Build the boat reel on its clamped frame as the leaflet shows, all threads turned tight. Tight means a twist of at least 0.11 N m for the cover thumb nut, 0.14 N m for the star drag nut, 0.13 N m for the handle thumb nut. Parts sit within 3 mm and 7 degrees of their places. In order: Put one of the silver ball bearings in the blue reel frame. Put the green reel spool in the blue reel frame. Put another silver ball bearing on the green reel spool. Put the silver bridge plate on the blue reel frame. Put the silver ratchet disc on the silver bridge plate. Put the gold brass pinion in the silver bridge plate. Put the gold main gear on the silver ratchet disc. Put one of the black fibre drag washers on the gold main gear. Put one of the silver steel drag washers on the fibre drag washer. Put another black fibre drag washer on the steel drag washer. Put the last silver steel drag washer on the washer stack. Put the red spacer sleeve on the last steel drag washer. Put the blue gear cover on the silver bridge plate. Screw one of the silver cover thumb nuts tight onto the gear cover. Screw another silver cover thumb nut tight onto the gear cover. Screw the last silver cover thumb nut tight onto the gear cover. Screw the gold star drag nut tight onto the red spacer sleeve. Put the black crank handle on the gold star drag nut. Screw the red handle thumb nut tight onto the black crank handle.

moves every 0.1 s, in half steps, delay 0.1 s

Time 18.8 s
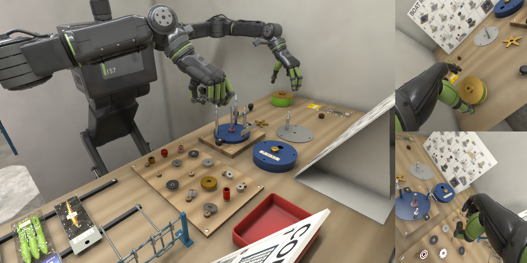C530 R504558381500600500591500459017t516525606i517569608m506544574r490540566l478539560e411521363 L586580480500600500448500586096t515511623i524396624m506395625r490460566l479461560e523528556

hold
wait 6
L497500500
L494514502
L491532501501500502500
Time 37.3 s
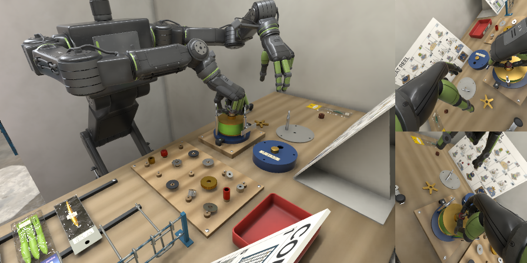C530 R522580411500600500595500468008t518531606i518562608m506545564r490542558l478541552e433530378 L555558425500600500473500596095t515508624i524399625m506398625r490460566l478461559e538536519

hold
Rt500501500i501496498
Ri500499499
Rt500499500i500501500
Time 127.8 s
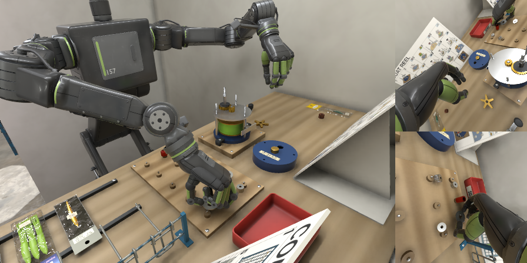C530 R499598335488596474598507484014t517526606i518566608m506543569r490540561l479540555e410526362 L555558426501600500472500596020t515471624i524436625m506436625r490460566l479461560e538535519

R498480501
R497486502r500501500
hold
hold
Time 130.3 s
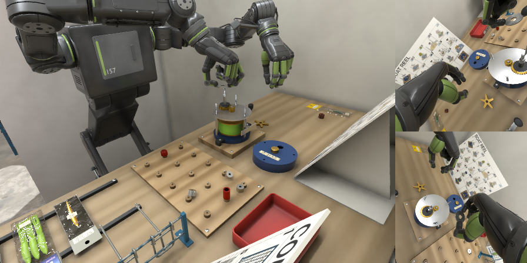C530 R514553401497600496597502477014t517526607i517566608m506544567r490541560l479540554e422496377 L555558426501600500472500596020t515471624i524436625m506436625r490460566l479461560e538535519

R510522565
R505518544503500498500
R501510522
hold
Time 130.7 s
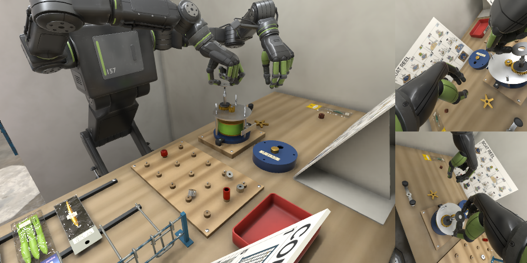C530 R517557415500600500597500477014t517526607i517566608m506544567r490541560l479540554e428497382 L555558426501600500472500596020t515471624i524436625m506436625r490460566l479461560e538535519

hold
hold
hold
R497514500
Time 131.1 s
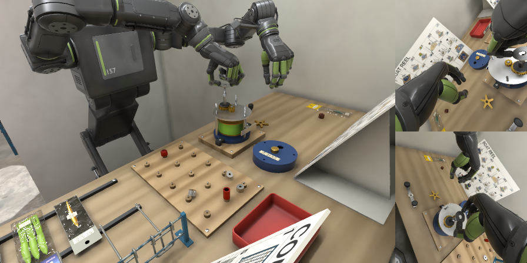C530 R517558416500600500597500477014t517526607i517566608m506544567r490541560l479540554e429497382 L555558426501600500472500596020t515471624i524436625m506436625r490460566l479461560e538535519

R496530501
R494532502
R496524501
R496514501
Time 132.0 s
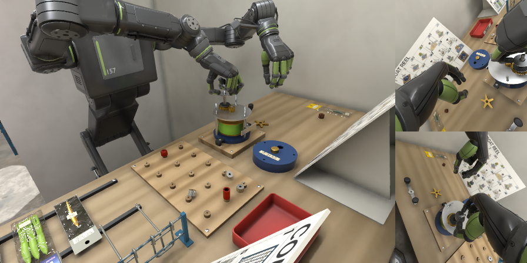C530 R517565416500600500597500477014t517526607i517566608m506544567r490541560l479540554e430500381 L555558426501600500472500596020t515471624i524436625m506436625r490460566l479461560e538535519

R498536501
R497526500
R496512501
hold
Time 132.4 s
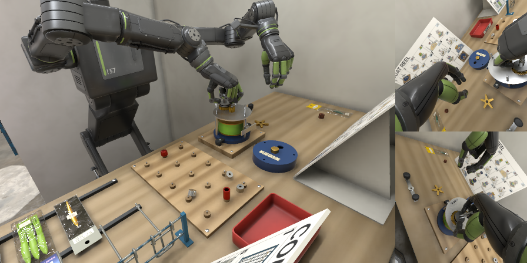C530 R517573416500600500597500477014t517526607i517566608m506544567r490541560l479540554e431504381 L555558426501600500472500596020t515471624i524436625m506436625r490460566l479461560e538535519

hold
Rt499500500i500498499
Rt499500500i500499500
Rt500498500i500502500
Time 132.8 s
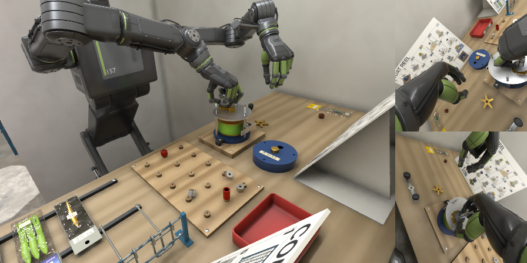C530 R517573416500600500597500477015t517526607i517566608m506544567r490541560l479540554e431504381 L555558426501600500472500596020t515471624i524436625m506436625r490460566l479461560e538535519

Rt500496500i499504500
Rt500492502i499509500m500500501r500500501l500500501
Rt499495500i499507500m500499504r500500502l500499502
Rt500498499m500499505r500500503l500499504
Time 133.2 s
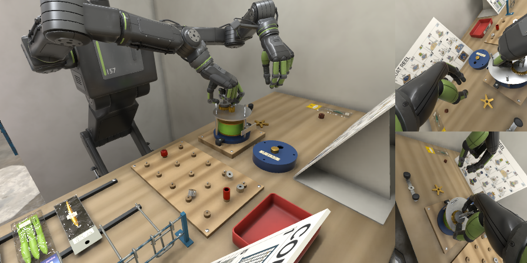C530 R517573416500600500597500477024t517520608i516573608m506544568r490541561l479540555e431504381 L555558426501600500472500596020t515471624i524436625m506436625r490460566l479461560e538535519

Rm500500505
R497492500r500500502
R497476500m500500502r500500502l500500502
R498456501
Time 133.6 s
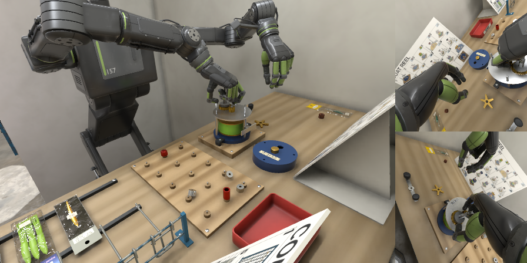C530 R517572416500600500597500477025t517519606i516575608m506544573r490541564l478539558e431504381 L555558426501600500472500596020t515471624i524436625m506436625r490460566l479461560e538535519

R498438501
R497434500r500499501l501500500
R497444500
R497462500
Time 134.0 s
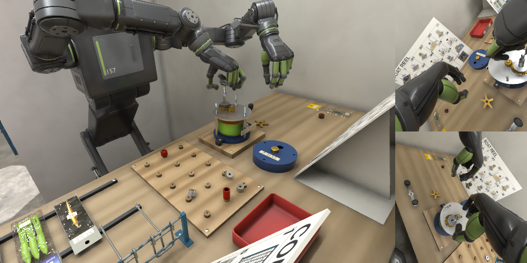C530 R517559416500600500597500477025t517519606i516575608m506543574r490541565l479539559e429498382 L555558426501600500472500596020t515471624i524436625m506436625r490460566l479461560e538535519

R497482500
hold
R497498500500502500500
hold
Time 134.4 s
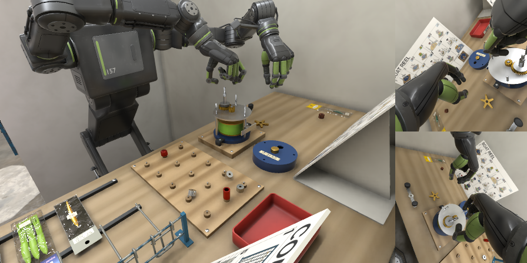C530 R517556416500600500597500477025t517519606i516575608m506543574r490540566l479539559e428497382 L555558426501600500472500596020t515471624i524436625m506436625r490460566l479461560e538535519

hold
R495506479500502500500t500504500i501495499
R492516451500504500500e485508483
R489526427500506500500i501495500
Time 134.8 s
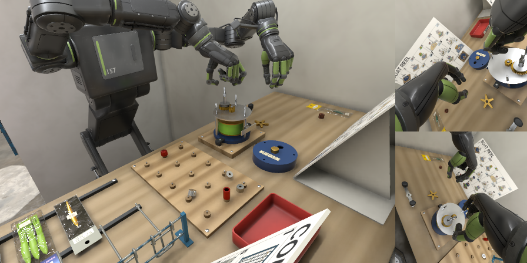C530 R517557413500600500597500475022t517521606i517572608m506543574r490540566l479539559e428497381 L555558426501600500472500596020t515471624i524436625m506436625r490460566l479461560e538535519

R488532412500508500500i500497500
R487538403500510500500t500502500
R485538402500510500500t500499500
R485538402500512500500t500501499i500497499m500500498r500500499l500500499
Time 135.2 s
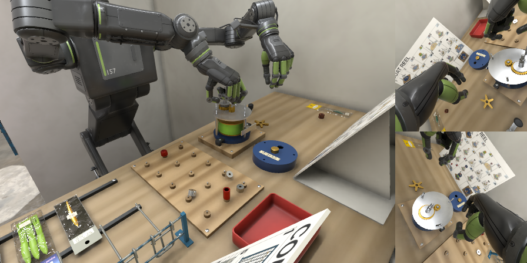C530 R515565394499600500595501469017t517524606i517569607m506543574r490540566l479539559e422501374 L555558425501600500472500596020t515471624i524436625m506436625r490460566l479461560e538535519

R487536403499510498500t501500500i500499500m500501500r500500501l500500501
R485536402499510498500t500503499i500497499m500500499r500500499l500500499
R487536403499510498500t500500501i500500501m500500501r500500501l500500501
R487536403500510500500t500501501i500501501m500500501
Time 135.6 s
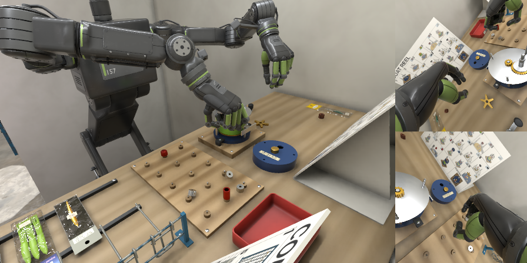C530 R512574372500600500592500461015t517525606i517566607m506544573r490540565l479539559e416508368 L555558426501600500472500596020t515471624i524436625m506436625r490460566l479461560e538535519

R485536402500510500500
R487536403499510498500i500501500
R488534412499510498500
R489526431499508498500
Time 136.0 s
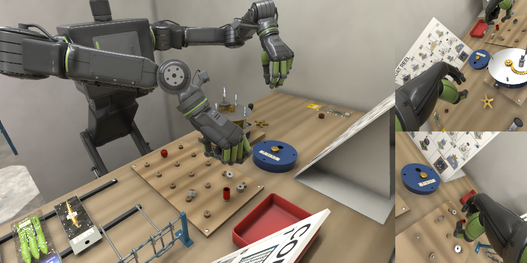C530 R510583351499600500589501455015t517526607i517568608m506544574r490540566l479539560e413516365 L555558426501600500472500596020t515471624i524436625m506436625r490460566l479461560e538535519

R493516453499506498500
R495506476
hold
R497496500
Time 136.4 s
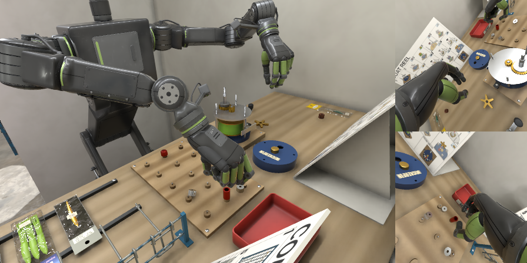C530 R509586342500600500587500452015t517526607i517568608m506544574r490540566l479539560e413521364 L555558426501600500472500596020t515471624i524436625m506436625r490460566l479461560e538535519

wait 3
R497514500
R499528498
R499534498
R497532500
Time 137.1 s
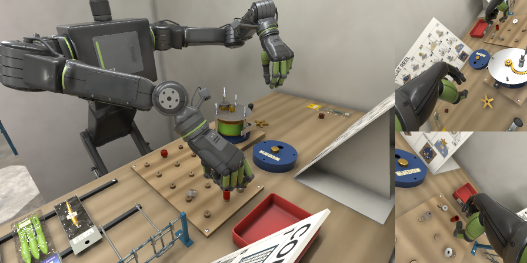C530 R509589342500600500587500451015t517526607i517568608m506544574r490540566l479539560e414523364 L555558426501600500472500596020t515471624i524436625m506436625r490460566l479461560e538535519

R496526501
R496516501
R498508501
hold
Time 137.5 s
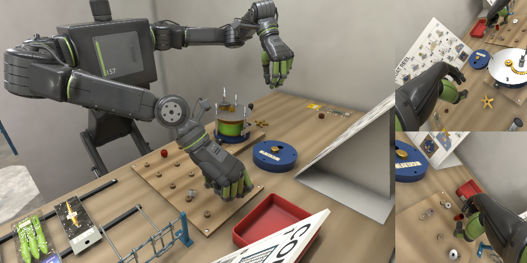C530 R509595342500600500587500451015t517526607i517568608m506544574r490540566l479539560e415526364 L555558426501600500472500596020t515471624i524436625m506436625r490460566l479461560e538535519

hold
hold
Rt500505500i500495500
hold
Ri500495500
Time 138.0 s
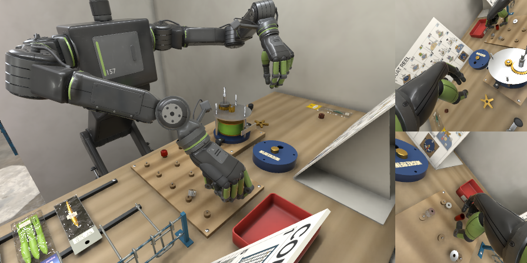C530 R509596342500600500587500451014t517527607i517567608m506544574r490540566l479539560e415526364 L555558426501600500472500596020t515471624i524436625m506436625r490460566l479461560e538535519

Ri501495500
Rt500501500i500495500
Rt501502500i501495500
Rt500503500i500495500
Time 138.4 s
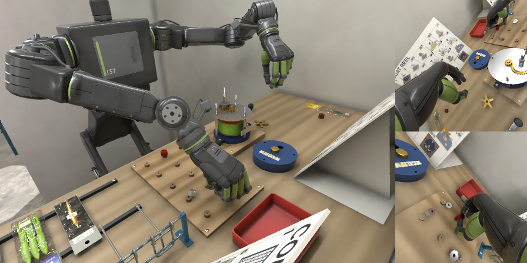C530 R509596342500600500587500451006t517531607i518560608m506544574r490540566l479539560e415526364 L555558426501600500472500596020t515471624i524436625m506436625r490460566l479461560e538535519

Rt500500499i500499499
Rt500502498i500497498m500500499r500500498l500500499
Rt501503497i501496497m500500497r500500497l501500497
R496494501t501504498r500500497
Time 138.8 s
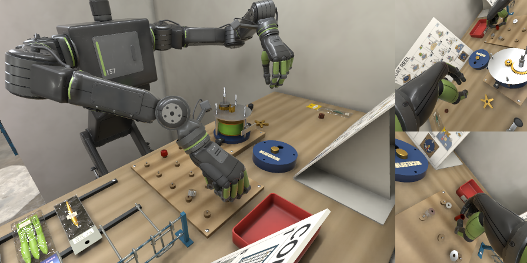C530 R509596342500600500587500451005t517531607i518559608m506544574r490540566l479539560e415526364 L555558426501600500472500596020t515471624i524436625m506436625r490460566l479461560e538535519

R496486501t500503499i501495498m500500497r500500497l501500497
R497480500m500500497r500500497l500500497
R497478500m500500497r500500497
R497480500m500500497r500500497l500500498
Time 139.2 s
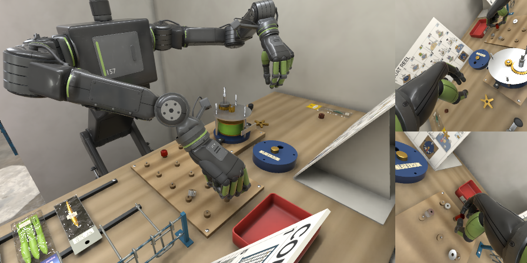C530 R509593342500600500587500451003t518533606i518558608m506544570r490540562l479539556e414525364 L555558426501600500472500596020t515471624i524436625m506436625r490460566l479461560e538535519

R498480501
R497484502m500500497r500501498l500501498e504488502
R496490501
hold
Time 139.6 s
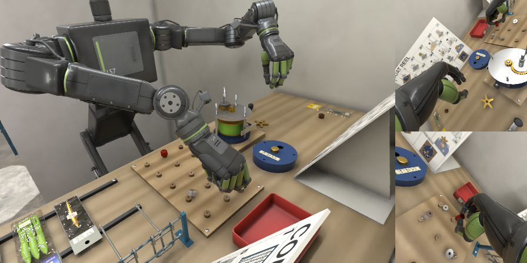C530 R509590342500600500587500451003t518533606i518558608m506544567r490540559l479540554e414523364 L555558426501600500472500596020t515471624i524436625m506436625r490460566l479461560e538535519

Rm500501499r499501499l500501499
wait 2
R499478516500498500500
R501456532500496500500
R502434548500494500500
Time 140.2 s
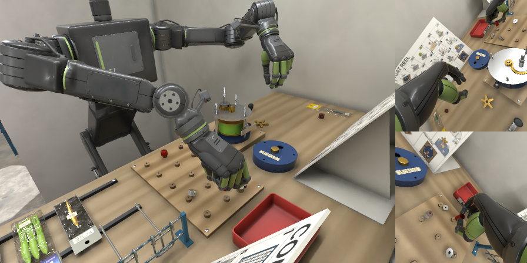C530 R509588343500600500588500452004t518533606i518559608m506545565r490541557l478541552e414521364 L555558425501600500472500596020t515471624i524436625m506436625r490460566l479461560e538535519

R503424559500492500500
R505418565500490500500
R505416568501490502500
R505418571501492502500
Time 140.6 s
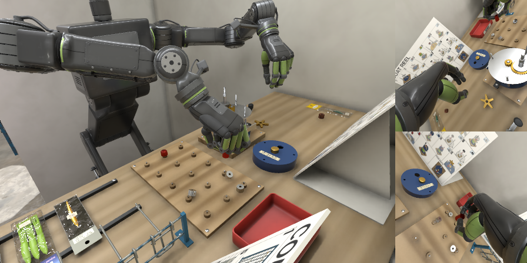C530 R510573355500600500590500457004t518533606i518558608m506545565r490541557l478541552e413512365 L555558426501600500472500596020t515471624i524436625m506436625r490460566l479461560e538535519

R505424575500492500500
R506436582500490500500
R508444593500490500500
R507462599501490502500e524464530
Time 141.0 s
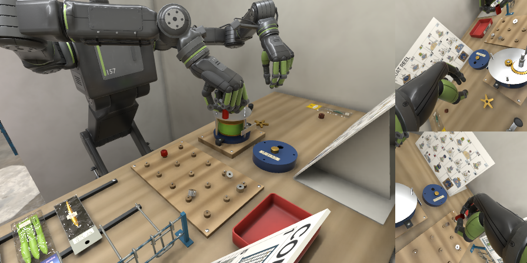C530 R512557372500600500593500463004t518533606i518558608m506545565r490541557l478541552e414502369 L555558426501600500472500596020t515471624i524436625m506436625r490460566l479461560e538535519

R507478601501490502500
R508490603500492500500
R509498605500490500500
R508506603502492499500
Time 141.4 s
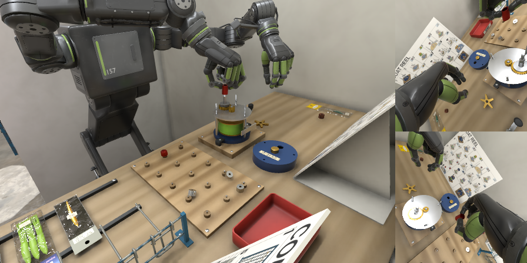C530 R515551393499600499595500470004t518533606i518558608m506545565r490541557l478541552e420495375 L555558426501600500472500596020t515471624i524436625m506436625r490460566l479461560e538535519

R507510594502494499500
R505510575500494500500
R503508552500496500500
R499504526
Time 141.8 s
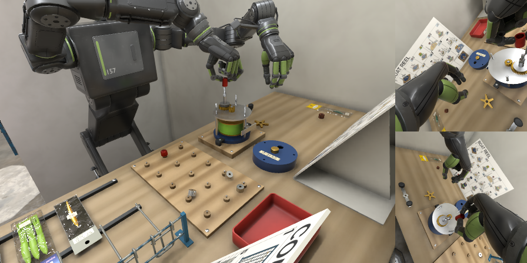C530 R517553414499600500597500475004t518533606i518558608m506545565r490541557l478541552e427494383 L555558426501600500472500596020t515471624i524436625m506436625r490460566l479461560e538535519

hold
hold
hold
hold
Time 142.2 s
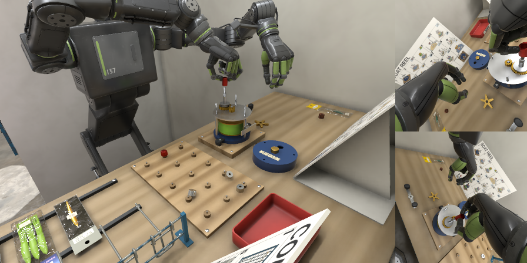C530 R517554417500600500597500476004t518533606i518558608m506545565r490541557l478541552e428494384 L555558426501600500472500596020t515471624i524436625m506436625r490460566l479461560e538535519

R497518500
R496536498
R496536501
R497526500
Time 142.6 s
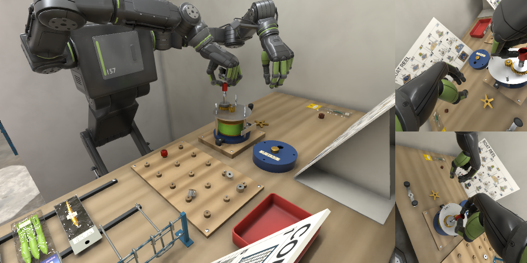C530 R517559417500600500597500476004t518533606i518558608m506545565r490541557l478541552e429496383 L555558426501600500472500596020t515471624i524436625m506436625r490460566l479461560e538535519

R497514500
R496504501
hold
hold
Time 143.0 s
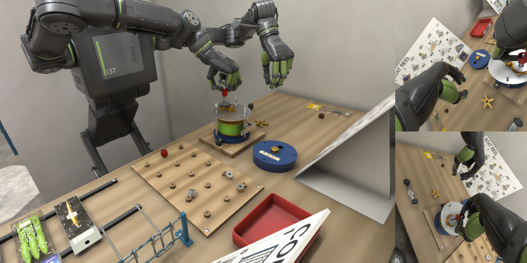C530 R517562417500600500597500476004t518533606i518559608m506545565r490541557l478541552e430497383 L555558426501600500472500596020t515471624i524436625m506436625r490460566l479461560e538535519

R497516500
R497532500
R497534502
R497522500
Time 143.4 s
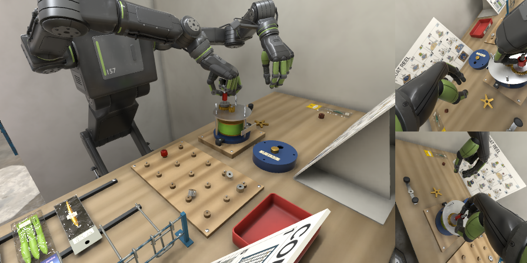C530 R517567417499600500597500476004t518533606i518558608m506545565r490541557l478541552e430499383 L555558426501600500472500596020t515471624i524436625m506436625r490460566l479461560e538535519

R497510500
hold
R497502500
hold
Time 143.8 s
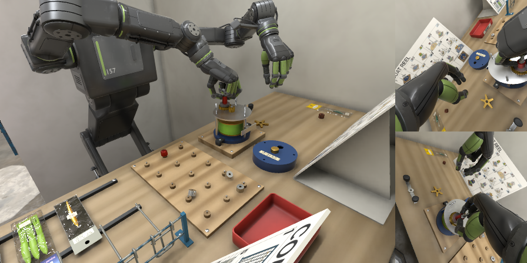C530 R517569417500600500597500476004t518533606i518558608m506545565r490541557l478541552e431500382 L555558426501600500472500596020t515471624i524436625m506436625r490460566l479461560e538535519

Rt499502499r500501500
Rt499501500i500498499
Rt500499500i500501500r500499500
Rt500497500i500503500r500499500
Rt500495500i499505500
Rt500493500i499508500m500499504r500500502l500499502
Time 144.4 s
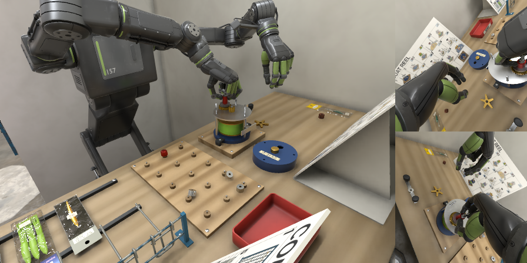C530 R517569417500600500597500476006t518532606i518560608m506545565r490541558l478541552e431501382 L555558426501600500472500596020t515471624i524436625m506436625r490460566l479461560e538535519

Rt500497500i499506500m500500506l500499504
Ri500503500m500500506r500499506l500499503
Rm500500505r500499504l501498503
R497486500m500499504r500500504l501499503
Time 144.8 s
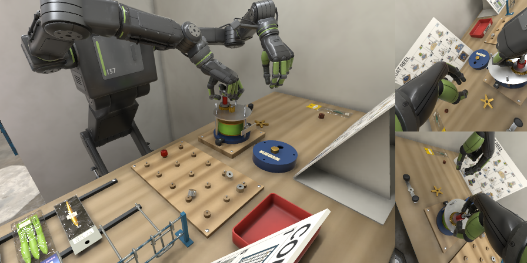C530 R517570417500600500597500476014t518526606i517567608m506544570r490541561l478540555e431501382 L555558426501600500472500596020t515471624i524436625m506436625r490460566l479461560e538535519

R497472500r500500502
R497456500r500500502
R496448501r500500502l500500502
R496450501e493476507
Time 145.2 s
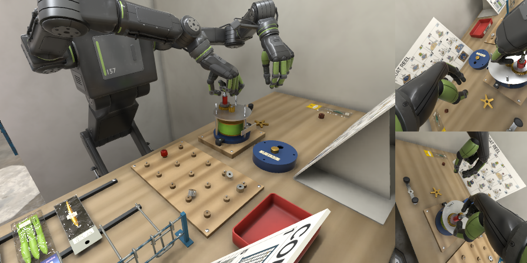C530 R517564416500600500597500476014t518527606i518567608m506543574r490540565l479539558e430498383 L555558426501600500472500596020t515471624i524436625m506436625r490460566l479461560e538535519

R498462501e496482508
R498478501e499490506
hold
R497496500
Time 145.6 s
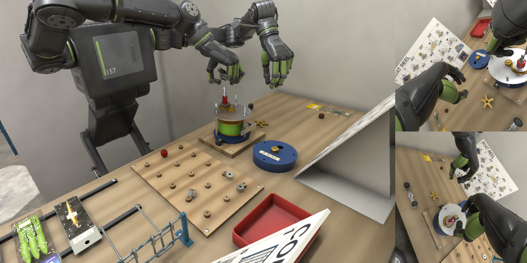C530 R517557417500600500597500476014t518527606i518567608m506543574r490540566l478539560e429494384 L555558426501600500472500596020t515471624i524436625m506436625r490460566l479461560e538535519

hold
hold
Le501486504
Le500476507
Le500472510
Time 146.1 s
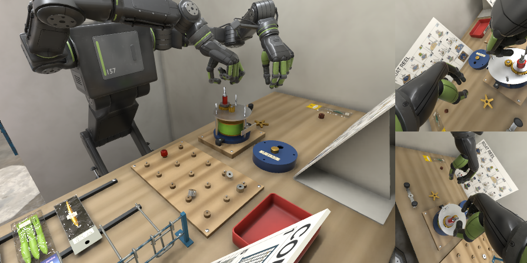C530 R517556417500600500597500476014t518527606i518567608m506543574r490540566l478539560e428494384 L555558426501600500472500596020t515471624i524436625m506436625r490460566l479461560e538534519

Le501468509
Re500506500 L497498500500502500500e499468508
Le497468507
Le497470507
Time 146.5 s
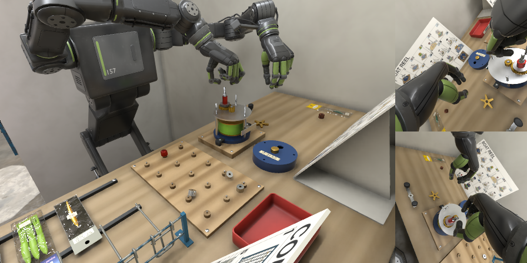C530 R517557417500600500597500476014t518527606i518567608m506543574r490540566l478539560e428494384 L555558426500600500472500596020t515471624i524436625m506436625r490460566l479461560e538527521

Le498474504
hold
hold
hold
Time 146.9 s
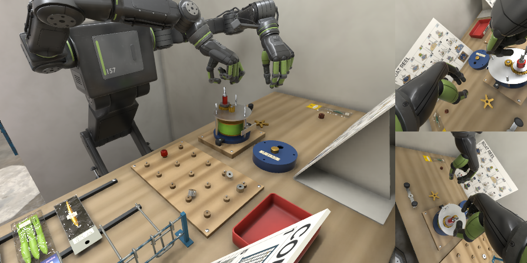C530 R517556417500600500597500476014t518527606i518567608m506543574r490540566l478539560e429494384 L555558425500600500472500596020t515471624i524436625m506436625r490460566l479461560e538522522

hold
R474494494500502500500 L493506483500504500500t500506500i500494500m500494500
R448490486500504500500 L490518463500510500500e505498466
R422484475500508500500 L485530442500516500500
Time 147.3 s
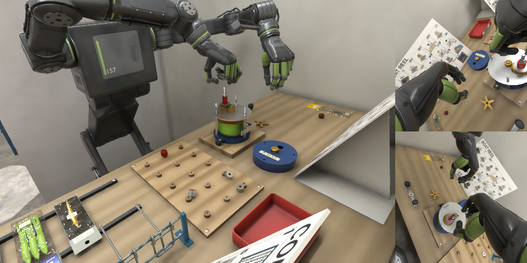C530 R514556416499600500597500475014t518527606i518567608m506543574r490540566l478539560e427493383 L554560423500600500475500597026t515473624i524433625m506433625r490460566l479461560e538522521

R403484472502512499500 L483536429500522500500
R394490470502512499500 L482540421500524500500
R394502470500510500500 L483544419500524500500
R398514472500510503500e424490471 L483544419499524498500
